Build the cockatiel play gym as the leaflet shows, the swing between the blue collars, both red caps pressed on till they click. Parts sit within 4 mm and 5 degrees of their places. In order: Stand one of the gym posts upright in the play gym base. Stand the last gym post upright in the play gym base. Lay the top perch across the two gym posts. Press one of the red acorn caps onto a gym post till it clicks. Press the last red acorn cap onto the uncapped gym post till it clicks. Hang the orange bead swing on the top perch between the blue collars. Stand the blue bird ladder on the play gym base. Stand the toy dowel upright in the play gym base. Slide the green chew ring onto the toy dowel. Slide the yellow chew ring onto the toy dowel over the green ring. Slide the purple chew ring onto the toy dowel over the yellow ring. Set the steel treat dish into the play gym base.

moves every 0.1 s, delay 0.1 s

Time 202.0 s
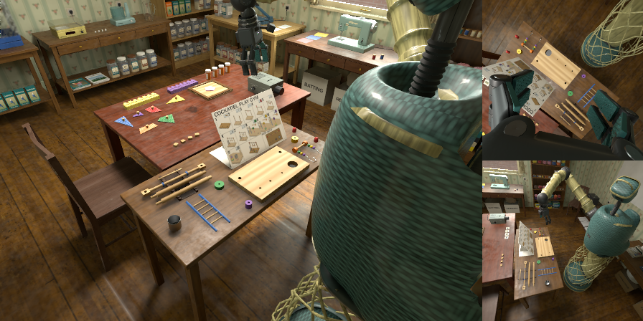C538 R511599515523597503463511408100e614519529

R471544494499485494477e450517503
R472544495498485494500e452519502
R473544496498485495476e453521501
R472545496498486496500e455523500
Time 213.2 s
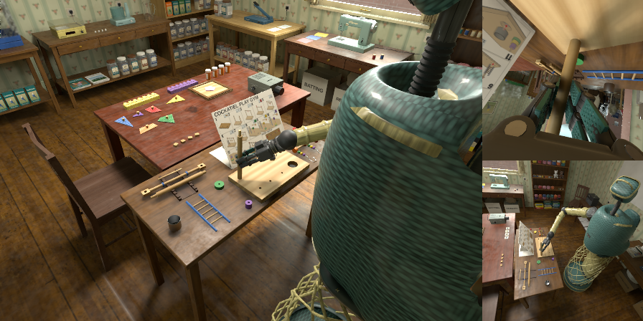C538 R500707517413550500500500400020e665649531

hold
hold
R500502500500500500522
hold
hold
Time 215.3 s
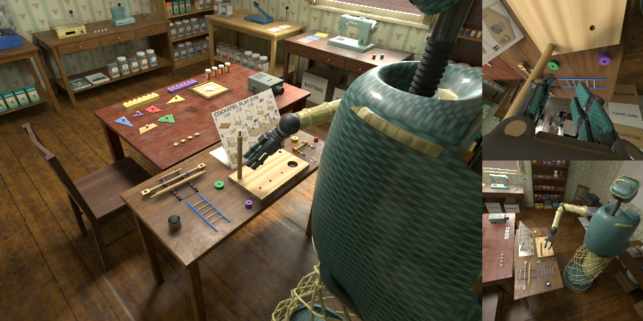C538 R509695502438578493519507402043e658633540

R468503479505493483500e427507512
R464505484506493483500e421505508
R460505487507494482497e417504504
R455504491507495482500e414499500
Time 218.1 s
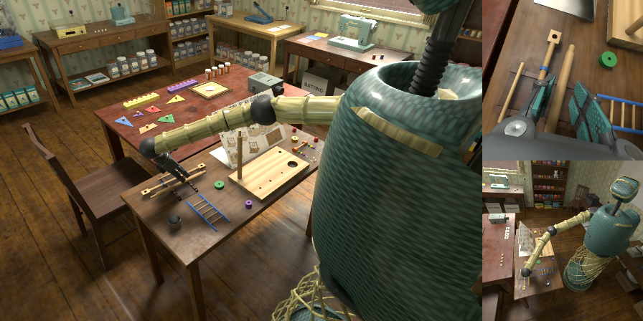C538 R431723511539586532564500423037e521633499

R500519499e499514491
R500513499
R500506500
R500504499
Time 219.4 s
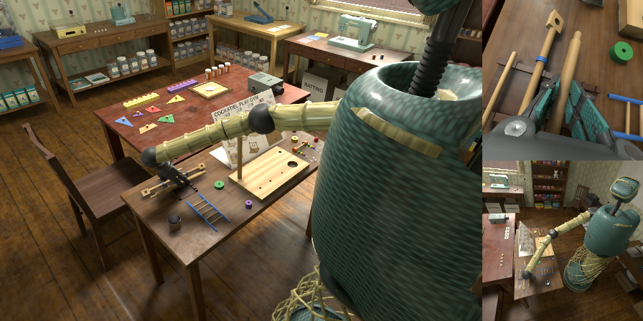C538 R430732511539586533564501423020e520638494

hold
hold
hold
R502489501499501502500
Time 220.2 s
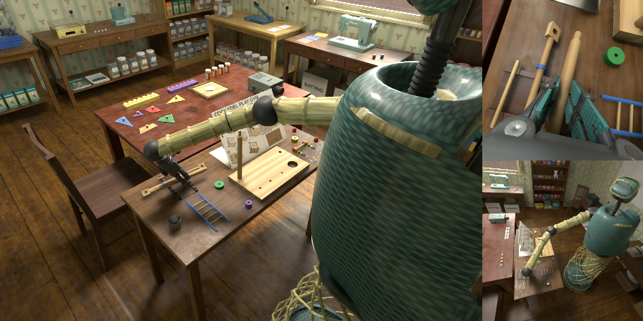C538 R433725512535589530562503422020e526633505

R537470522492508513500e562488556
R539473524492509514500e569491552
R540476524492510514500e571494545
R541478525493510515500e572495539
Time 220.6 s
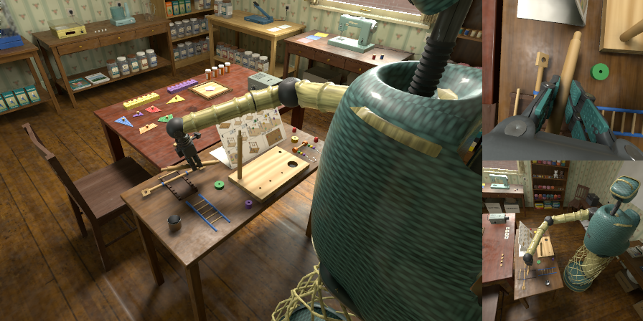C538 R448712521519597518552506415020e552627529

R542481525494510515500e575497533
R543482525496511515500e576498527
R544483524497511515500e578498522
R545483523497510516500e578497517
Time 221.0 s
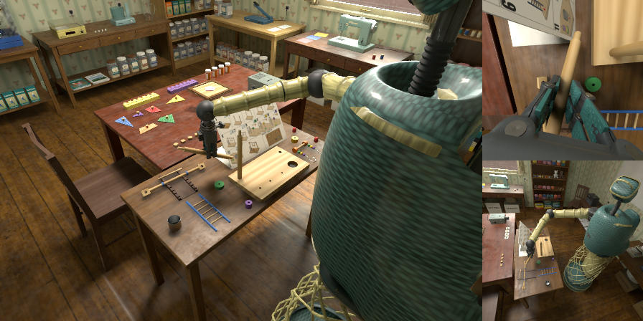C538 R466704532498600509536509407020e584625544

R546483522498510516500e580497512
R546482520499510516500e578497506
R548482519499510515500e579496501
R548482519499509516500e578494496
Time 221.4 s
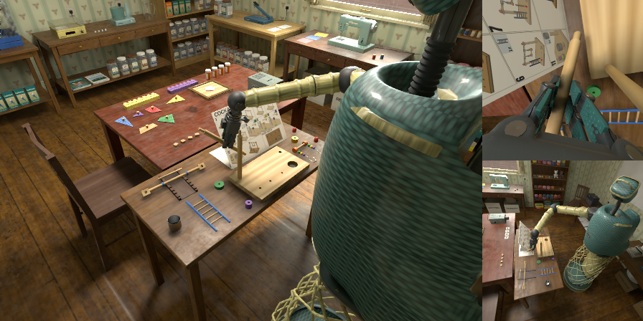C538 R486697541476597509519514403020e617624549

R547484518500509516500e577492492
R547487518500509517500e575491487
R546490518500508517500e574490483
R545492518499507517500
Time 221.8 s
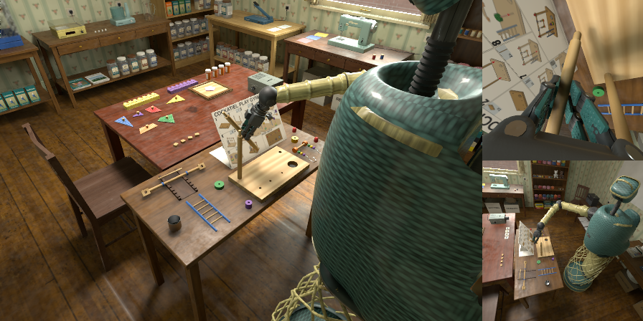C538 R506690549455588514502516401020e651621546

R546495519499507518500
R546498519499507518500
R547501520498507518500
R548505521498506517500
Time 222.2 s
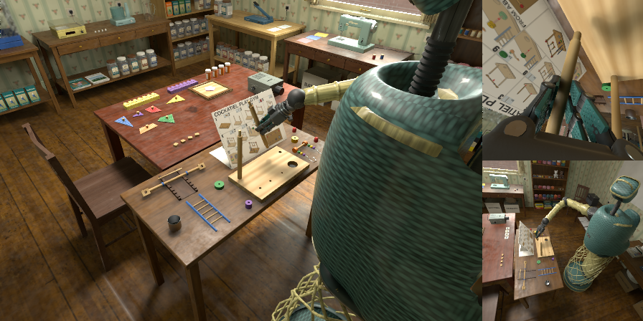C538 R526688557435574518487513402020e679614537

R548509521498505517500
R543513519497505515500
R537515517497504512500
R525515511498503508500
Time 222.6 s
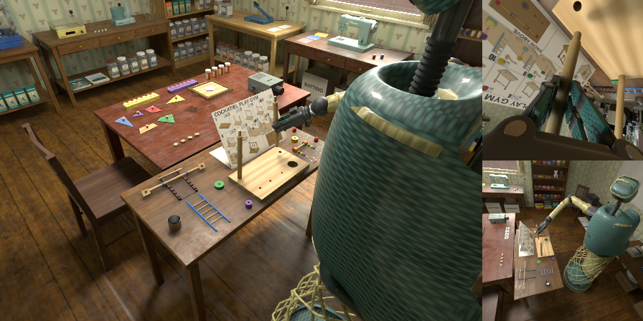C538 R546691566421557522477505403020e696607527

R513514506499502505500
R505513501
R502510500
R500504501
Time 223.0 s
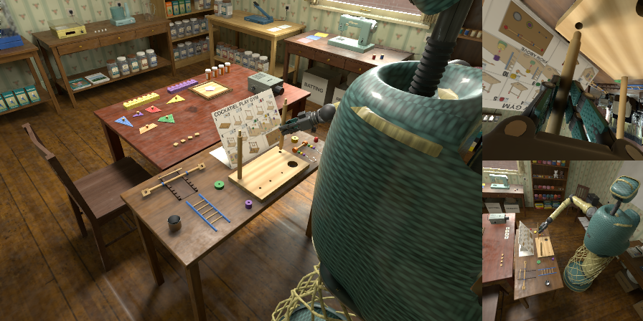C538 R553697569417551523474500403020e700608523

hold
R499500500
hold
R499500499
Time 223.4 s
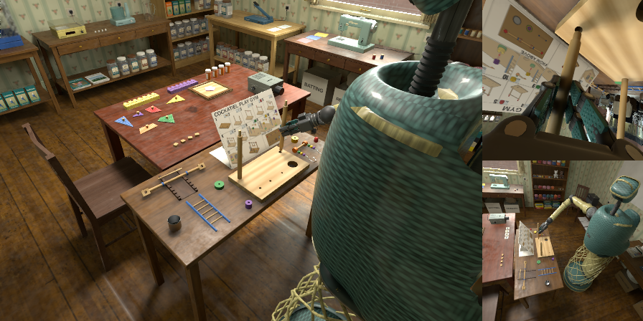C538 R553698569417551523473501404020e700610523

R499499499
hold
hold
hold
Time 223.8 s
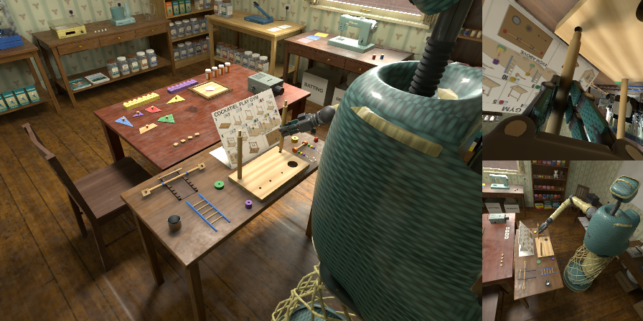C538 R553699569417551523473501404020e700610523

hold
R500499500
hold
hold
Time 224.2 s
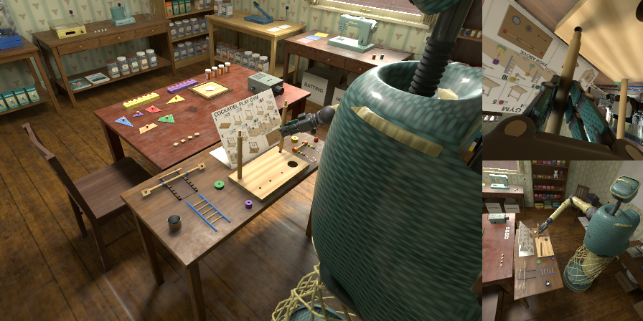C538 R553698569417551523473501404020e700610523

hold
hold
hold
hold
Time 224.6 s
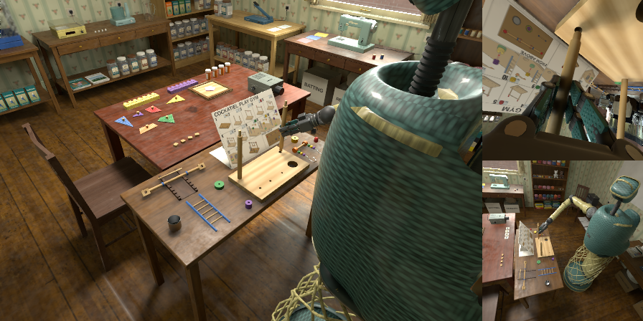C538 R553698569417551523473501404020e700610523

hold
hold
hold
hold
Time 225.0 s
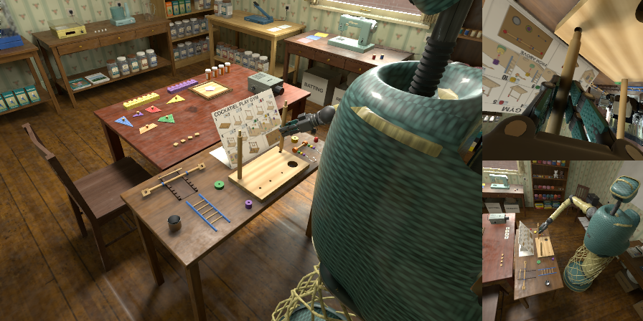C538 R553698569417550523473501404020e700610523

hold
hold
R500501498500500500500
hold
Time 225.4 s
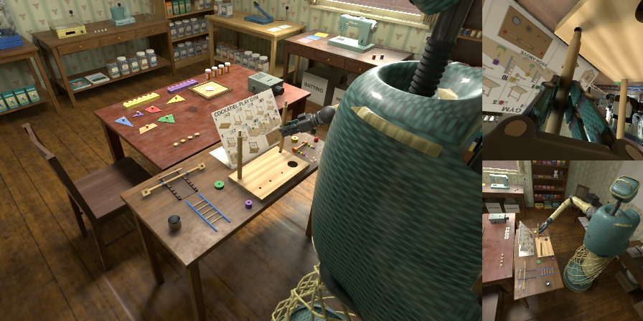C538 R553698570417550523473501404020e700610523

hold
hold
hold
hold
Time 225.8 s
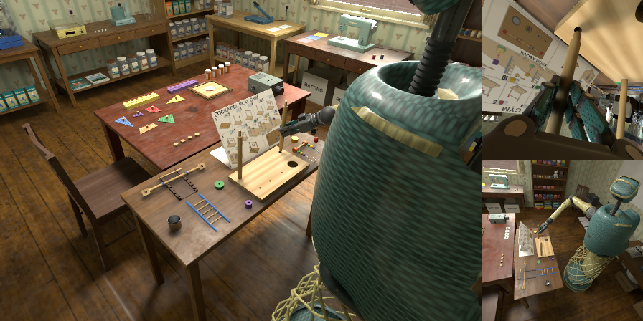C538 R553698570417550523473501404020e700611523

hold
hold
R500499499
hold
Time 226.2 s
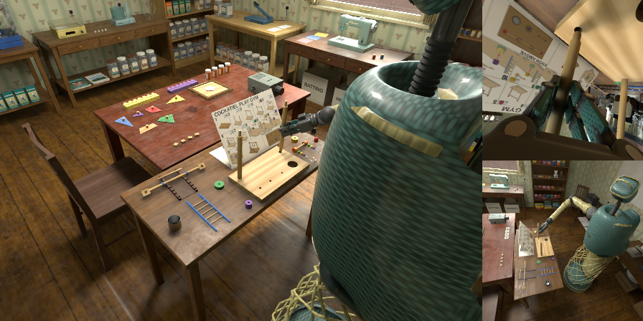C538 R553698570417550523473501404020e700611523

hold
hold
hold
R499504499
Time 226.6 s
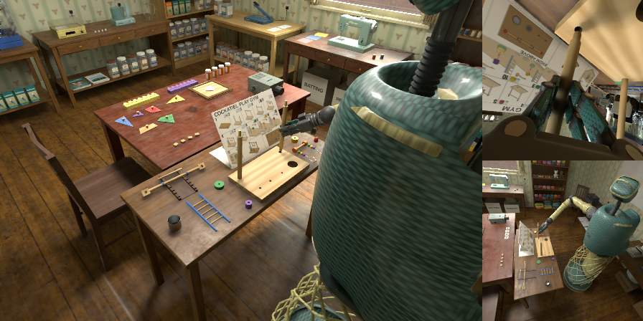C538 R553698570417550523473501404020e700610523

R498507500500500499500
R498506501
R499505500
R500508499
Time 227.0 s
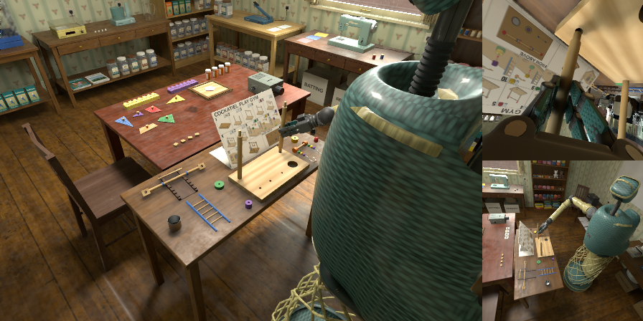C538 R553700570417551523473501404020e699612523

R501512498
R501512499
R501511499
R500508499
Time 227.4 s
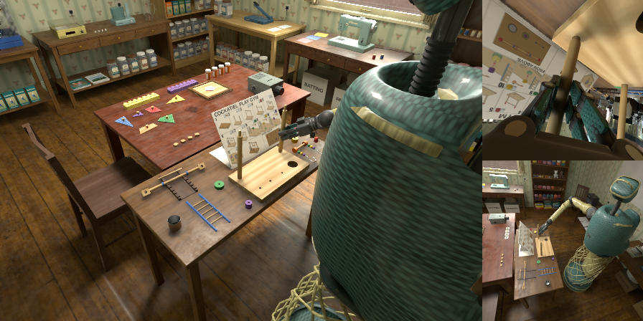C538 R552704570417551523474501404021e699615523

R499504500
hold
hold
hold
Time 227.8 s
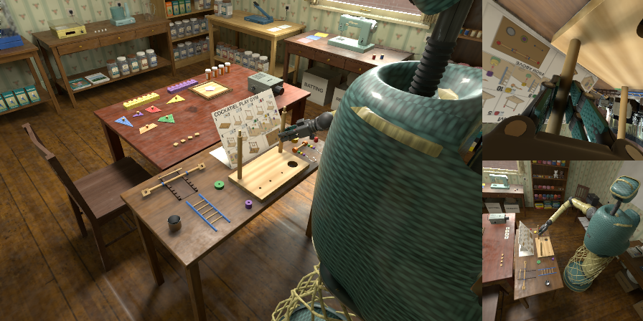C538 R553707570417551523473501404020e699617523

R500500500500500500522
hold
hold
hold
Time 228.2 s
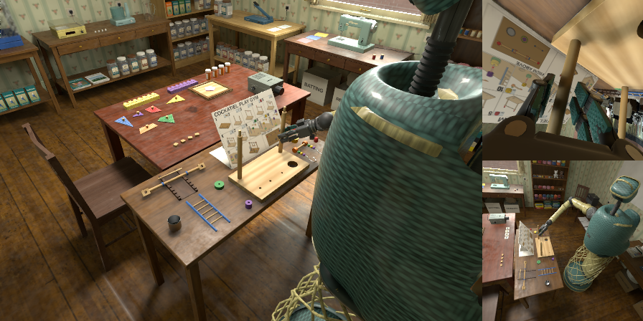C538 R553707570417551523473500404043e699617523

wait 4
R499499498
hold
hold
hold
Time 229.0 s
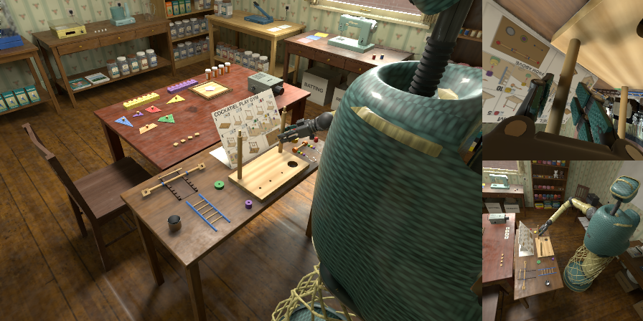C538 R552707569417551523473501404043e699617523

R509494497
R517489494
R521488483501498498500
R518490470501495495500
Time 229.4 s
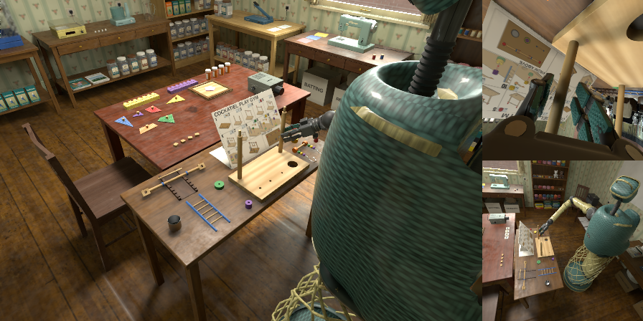C538 R557704568417551523474501404043e702614521

R508495468500494495500
R496501475500495496500
R491506478499496496500
R490506480499496496500
